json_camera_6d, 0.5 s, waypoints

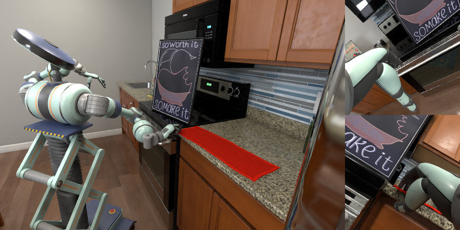R 28 117 1162, 63 37 69, 46 -89 6, 36, tips 15 21 124, 24 71 125, 6 72 125, -10 40 66. L -570 -200 1405, 12 91 40, -84 30 -45, 96, tips 15 12 123, 21 -106 124, 4 -106 125, -13 -107 122. Camera 1388, 3 -95 -32
{"right": {"position": [0.028, 0.117, 1.162], "rotation": [-0.631, -0.274, 0.726, 0.455, -0.888, 0.061], "gripper": 0.036, "thumb": [0.015, 0.021, 0.124], "index": [0.024, 0.071, 0.125], "middle": [0.006, 0.072, 0.125], "ring": [-0.010, 0.040, 0.066]}, "left": {"position": [-0.570, -0.200, 1.405], "rotation": [0.528, 0.284, -0.800, -0.841, 0.305, -0.447], "gripper": 0.096, "thumb": [0.015, 0.012, 0.123], "index": [0.021, -0.106, 0.124], "middle": [0.004, -0.106, 0.125], "ring": [-0.013, -0.107, 0.122]}}

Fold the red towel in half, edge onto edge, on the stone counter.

{"right": {"position": [0.032, 0.111, 1.163], "rotation": [-0.631, -0.274, 0.726, 0.451, -0.891, 0.056], "gripper": 0.021, "thumb": [0.015, 0.027, 0.124], "index": [0.024, 0.063, 0.126], "middle": [0.006, 0.063, 0.125], "ring": [-0.010, 0.040, 0.066]}, "left": {"position": [-0.570, -0.201, 1.405], "rotation": [0.528, 0.284, -0.800, -0.841, 0.305, -0.447], "gripper": 0.096, "thumb": [0.015, 0.012, 0.123], "index": [0.021, -0.106, 0.124], "middle": [0.004, -0.106, 0.125], "ring": [-0.013, -0.107, 0.122]}}
